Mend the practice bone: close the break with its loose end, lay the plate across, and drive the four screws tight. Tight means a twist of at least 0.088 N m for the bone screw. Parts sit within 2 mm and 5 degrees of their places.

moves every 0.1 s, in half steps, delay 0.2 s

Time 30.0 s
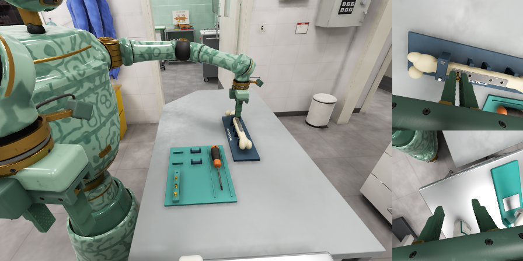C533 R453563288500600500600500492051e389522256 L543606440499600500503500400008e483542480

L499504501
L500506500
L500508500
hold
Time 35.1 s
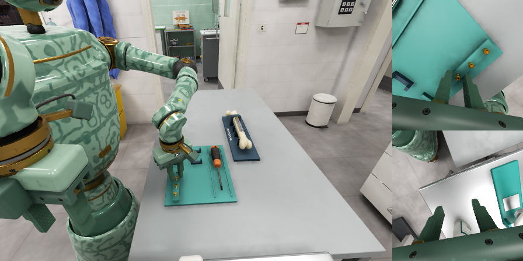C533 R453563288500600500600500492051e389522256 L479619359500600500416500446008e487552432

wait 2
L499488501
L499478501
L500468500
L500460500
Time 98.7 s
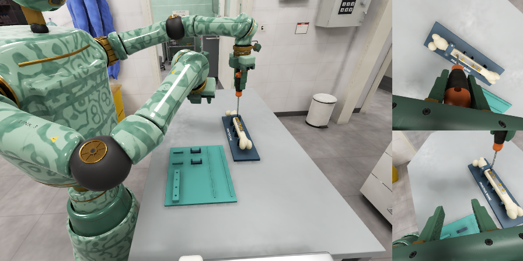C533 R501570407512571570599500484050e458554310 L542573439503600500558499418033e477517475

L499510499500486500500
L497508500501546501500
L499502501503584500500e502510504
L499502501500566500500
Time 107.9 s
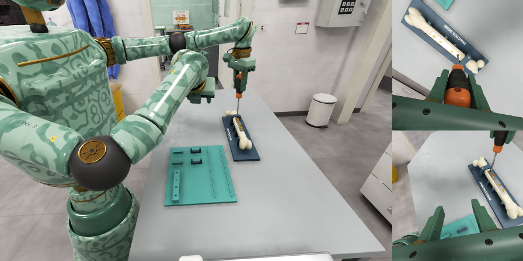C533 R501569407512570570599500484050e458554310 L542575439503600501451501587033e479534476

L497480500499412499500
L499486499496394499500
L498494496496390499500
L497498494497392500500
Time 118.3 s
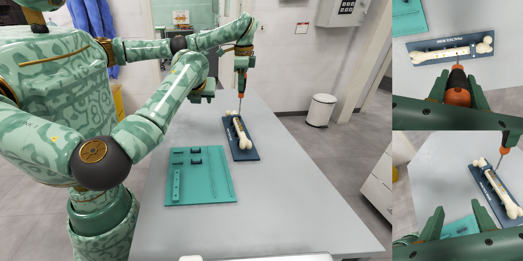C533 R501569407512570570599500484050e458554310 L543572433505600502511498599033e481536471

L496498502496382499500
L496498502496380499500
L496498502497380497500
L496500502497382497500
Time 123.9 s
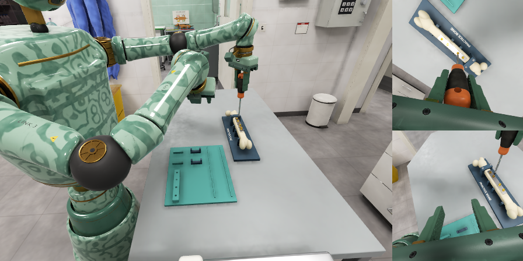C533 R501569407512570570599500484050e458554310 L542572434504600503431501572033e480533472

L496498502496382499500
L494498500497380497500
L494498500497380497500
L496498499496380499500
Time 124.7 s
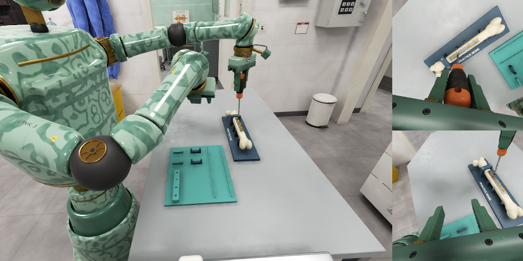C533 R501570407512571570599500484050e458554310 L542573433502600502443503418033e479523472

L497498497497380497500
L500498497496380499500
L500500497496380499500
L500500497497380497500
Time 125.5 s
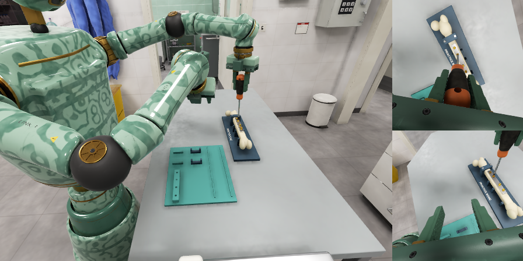C533 R501569407512571570599500484050e458554310 L542573433503600501585498447033e478516471

L497502503501584501500e499510507
L499502501501566501500
hold
hold
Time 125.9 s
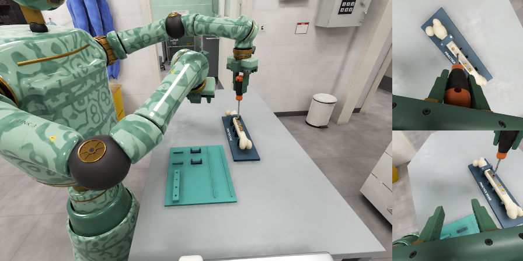C533 R501569407512571570599500484050e458554310 L542574433503600500557499418033e478517472

hold
L499502501501550499500
L497502503503600500500
L499502501504620501500
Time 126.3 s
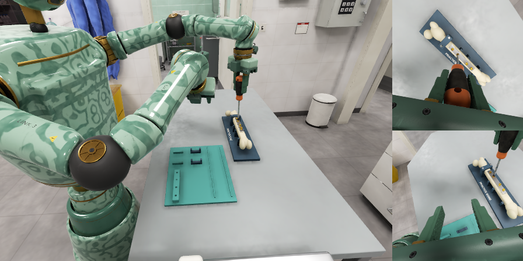C533 R501569407512570570599500484050e458554310 L541574433503600501545500411033e478518472

L500502503504622501500
L502502504503624503500
L502502504503624503500
L502502504504622501500
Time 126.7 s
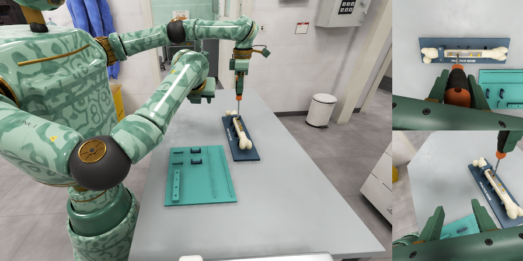C533 R501569407512570570599500484050e458554310 L541574433502600502459503409033e479523473

L502500504504622501500e503520503
L503500503504622501500
L503500503504620501500
L503500503504620501500
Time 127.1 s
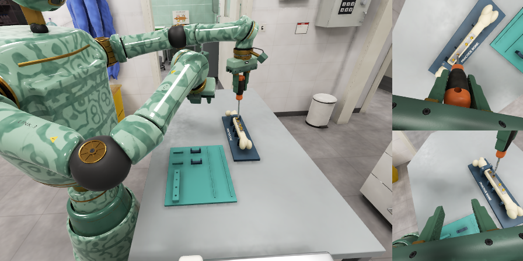C533 R501570407512571570599500484050e458554310 L542574434502600503403503476033e480528473

L503500503503620500500
L503500500506622500500e500516500
L503500500506622500500
L503500500506622500500
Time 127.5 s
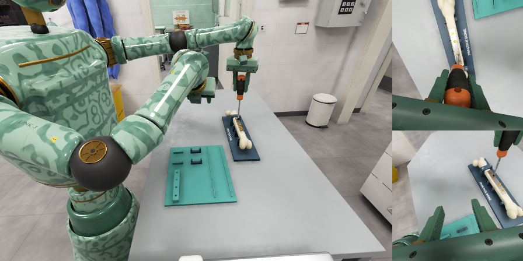C533 R501569407512571570599500484050e458554310 L542574434503600502420501560033e480532472

L503500500506620500500
L503498500506620500500
L503498500506620500500
L501498499506620500500
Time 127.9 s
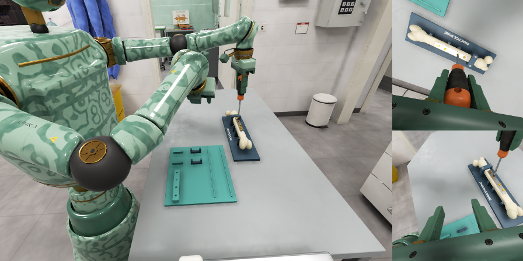C533 R501569407512570570599500484050e458554310 L543575433504600501498499600033e481537471

L501498499504612498500
L500490500503566497500
L501484501503510497500
L500486503500448497500
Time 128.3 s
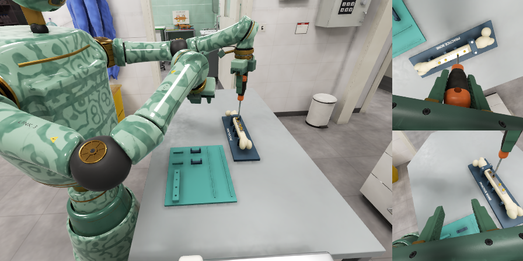C533 R501569407512571570599500484050e458554310 L542574433504600500565498576033e481540469

L499494501497404497500
L499498501496384496500
L497498503494382497500
L497498503494380497500
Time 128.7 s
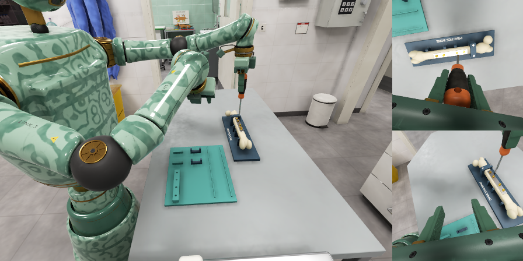C533 R501569407512570570599500484050e458554310 L543573433505600502512497599033e481537471

L496498502496380499500
L496498502496380499500
L496498502496380499500
L496498502496380499500
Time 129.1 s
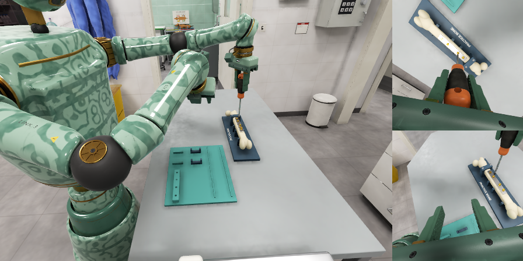C533 R501569407512570570599500484050e458554310 L543573434504600503431501572033e480532472

L494498500497380497500
L494498500497382497500
L496498499496382499500
L496498499496380499500
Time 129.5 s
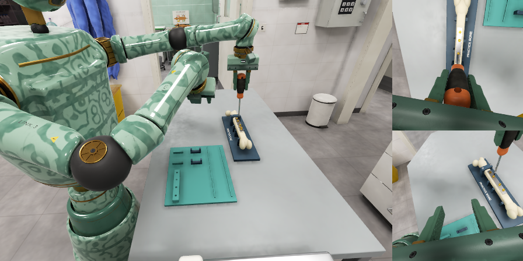C533 R501569407512570570599500484050e458554310 L542573434503600504400504492033e480528473

L496500496496380499500e494474500
L496498496497380497500
L497496497497382497500
L497498497497382497500
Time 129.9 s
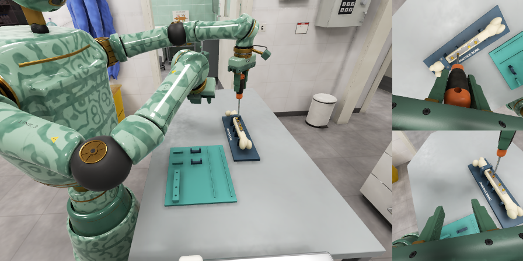C533 R501569407512571570599500484050e458554310 L541573433502600503444503418033e479523472

L497500497496380499500
L500498497496380499500
L500498497497382497500
L500500497497382497500e494472495
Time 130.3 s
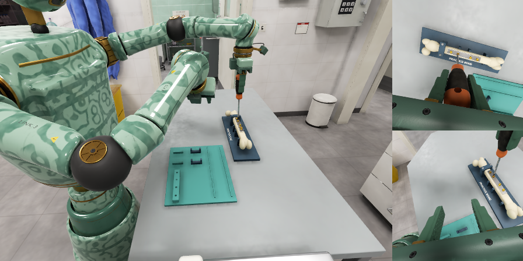C533 R501569407512571570599500484050e458554310 L541573433502600501528501404033e478518471

L500502497497388497500
L500504497497430497500e501496501
L500510500499486499500
L500508503501546501500
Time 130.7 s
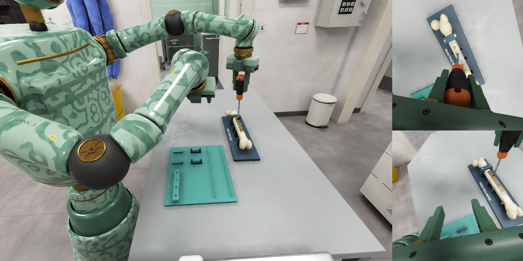C533 R501569407512570570599500484050e458554310 L542574432503600501585498447033e478515471

L497502503503584500500
L497502503503566500500
L499502501500528500500
hold
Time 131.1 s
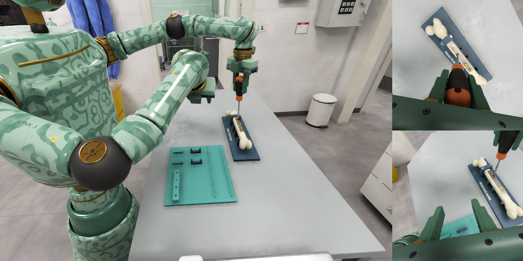C533 R501569407512570570599500484050e458554310 L541574433503600501558499418033e478518472

hold
L499502501503550500500
L499502501504600501500
L497502503504620501500
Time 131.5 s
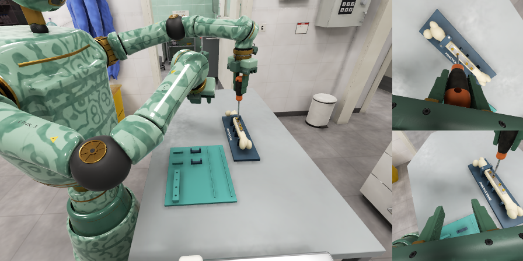C533 R501569407512570570599500484050e458554310 L541574433502600501544500410033e478519472

L499502504504622501500
L500502506503622503500
L502502504503624503500
L502502504504624501500
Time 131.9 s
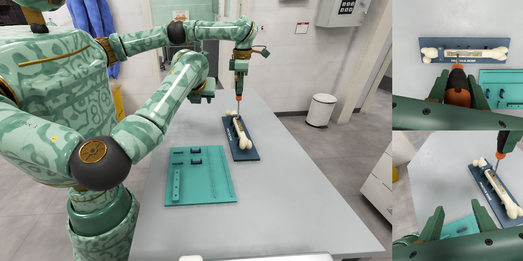C533 R501569407512570570599500484050e458554310 L541575433502600502459503409033e479524473

L503502503504622501500
L503500503504622501500
L503500503504622501500e504516498
L504500501504624501500
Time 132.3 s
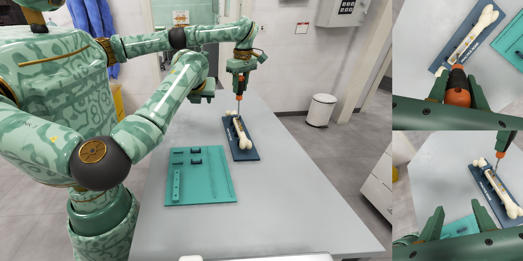C533 R501569407512571570599500484050e458554310 L542575434502600503403503475033e480529473

L504500501504622501500
L504500501506622500500
L503500500506622500500
L503500500506622500500
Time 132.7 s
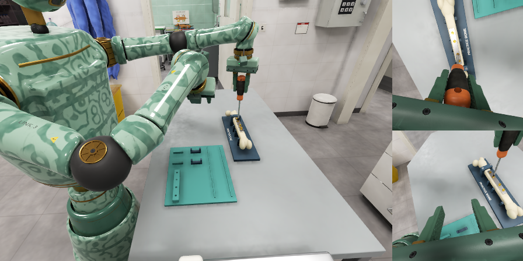C533 R501569407512570570599500484050e458554310 L542575434503600503420501561033e480534472

L503500500504620501500
L503500500504620501500
L501500499506620500500
L501498499506620500500
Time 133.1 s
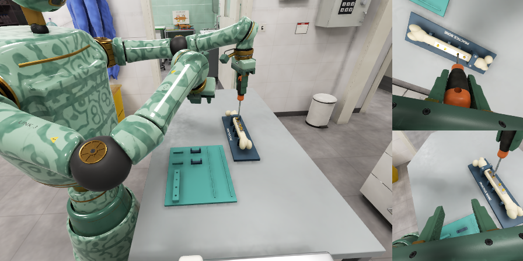C533 R501569407512570570599500484050e458554310 L543575433504600501498499600033e481538471

L501498499506612500500
L500490500504566498500
L500484503501508496500
L500486503498448496500
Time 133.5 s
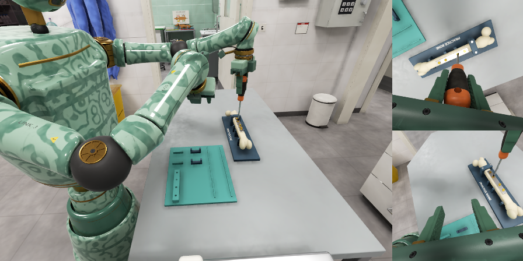C533 R501569407512570570599500484050e458554310 L543575432504600501565497576033e481542469

L499494501497404497500
L499498501497384497500
L497498503494380497500
L497498503494380497500
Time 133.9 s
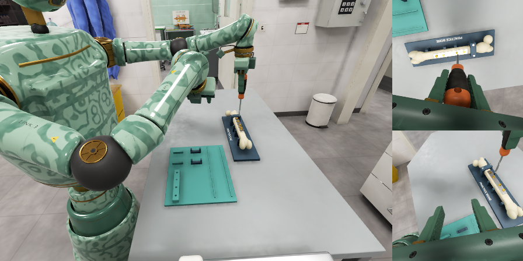C533 R501569407512570570599500484050e458554310 L543573433505600503512497599033e481538470

L497498503494380497500
L496498502496382499500
L494498500496380499500
L494498503497380497500
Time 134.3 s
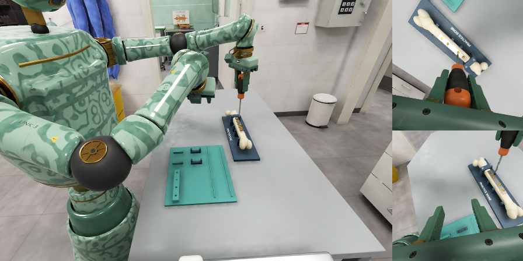C533 R501569407512571570599500484050e458554310 L543573434505600503431501572033e480533472

L494498503497380497500
L494498500494382497500
L494500497494382497500
L494498497496380499500e494470500
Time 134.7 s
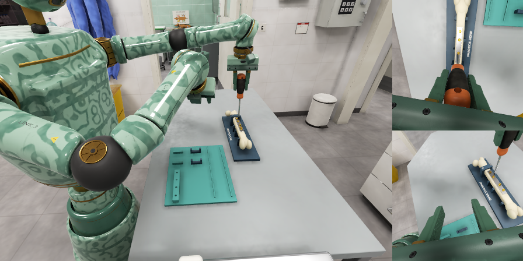C533 R501569407512570570599500484050e458554310 L542573434503600504400504492033e480529473

L496498496496380499500
L496498496497382497500
L496500496497382497500
L498498496496380499500
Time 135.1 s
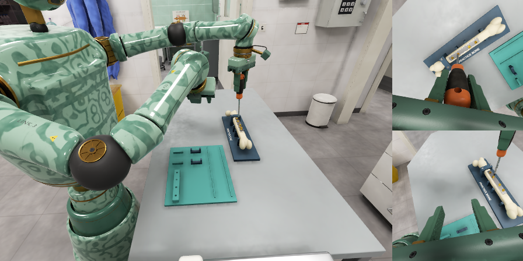C533 R501569407512570570599500484050e458554310 L541573433502600503443504418033e479524473

L498498496496380499500
L500498497497380497500
L500498497497382497500
L500500497496382496500
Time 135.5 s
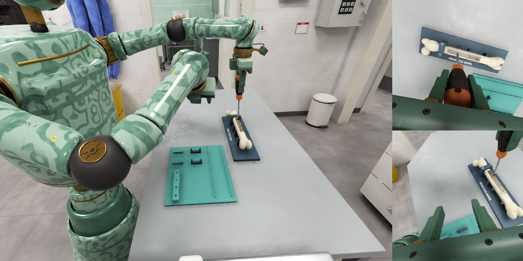C533 R501569407512571570599500484050e458554310 L541573433502600502528501404033e479519472

L501502499497390497500e496474496
L500506497497432500500
L499508499499484499500
L499506501501546499500
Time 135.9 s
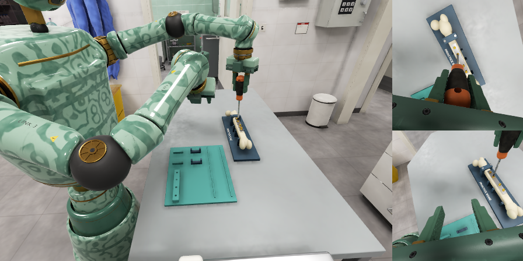C533 R501570407512571570599500484050e458554310 L542574432503600501585498447033e478515470

L497502503501584501500
L499502501501566501500
hold
hold
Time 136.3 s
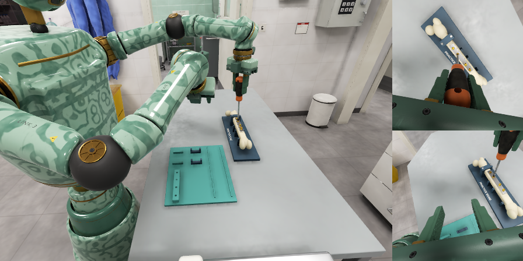C533 R501569407512571570599500484050e458554310 L541575432502600501558499418033e478518472

hold
L499502501501552501500
L497502503503600503500
L499502504503620503500
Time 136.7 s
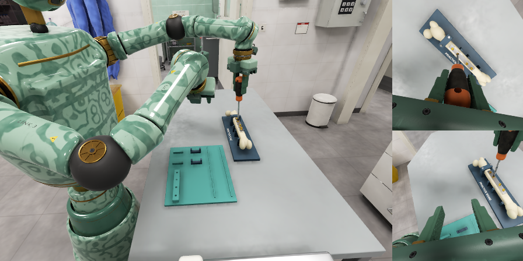C533 R501569407512570570599500484050e458554310 L541575432502600501544500410033e478519472

L499502504503622503500
L500502506503624503500
L502502504504624501500e502518504
L502502504504622501500
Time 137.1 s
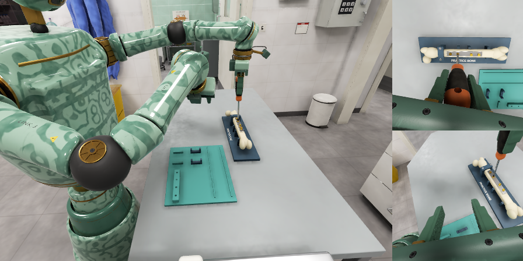C533 R501569407512571570599500484050e458554310 L541575433502600503459503409033e479524472

L503502506504622501500
L500498500500496500500
hold
hold
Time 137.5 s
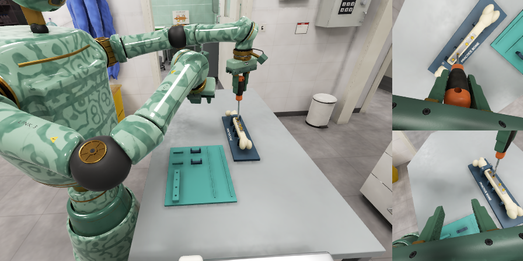C533 R501569407512571570599500484050e458554310 L541575434502600503418504444033e480526473

hold
hold
L499502501499504499500
L500504503500512497500
L501504501501536499500
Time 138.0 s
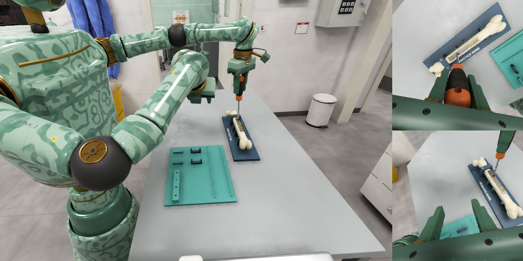C533 R501569407512571570599500484050e458554310 L541575433502600503425504434033e479526473

L503504503503556500500
L503504503503542500500
L501504501501518499500
hold
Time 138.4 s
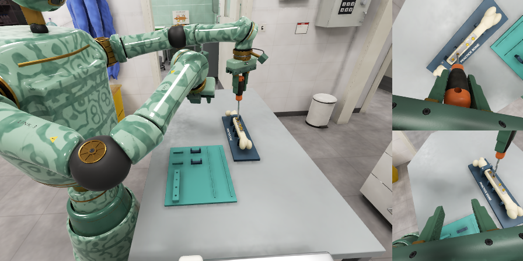C533 R501569407512570570599500484050e458554310 L541575434502600503410504457033e480528473

L501504501
hold
R500500500 L501496501501496499500
L500488500500484497500
L500482500500444497500
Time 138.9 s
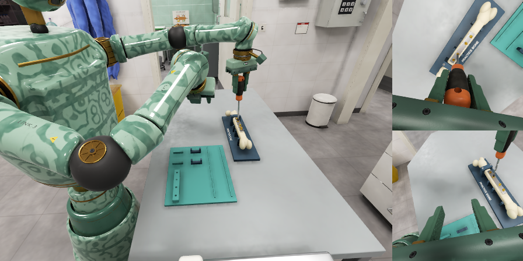C533 R501569407512570570599500484050e458554310 L541575434502600503409504459033e480528473

L496482496497406497500
L495488485496388499500
L498496473494384497500
L502498460496384499500
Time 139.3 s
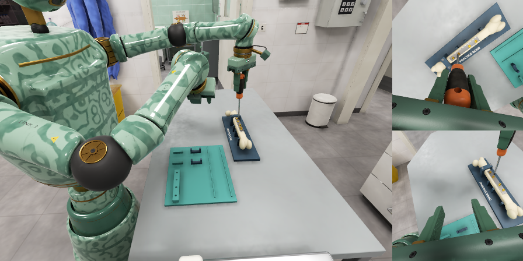C533 R501569407512570570599500484050e458554310 L541572433503600503438504421033e479523472

L500496453497384497500e506472459
L500498456497384497500e500474465
L502498469496384496500e501476473
L502498483496384496500
